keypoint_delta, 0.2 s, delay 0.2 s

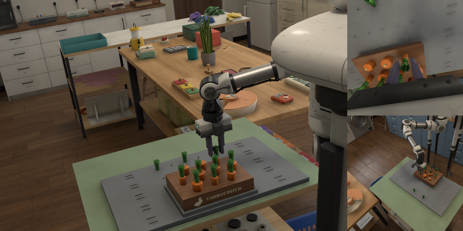R 63 658 1193, 0 100 0, 94 0 34, 29. Base. Camera 784, -5 39 92, 99 12 0

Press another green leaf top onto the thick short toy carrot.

R500494500496500498504501501 B500500500
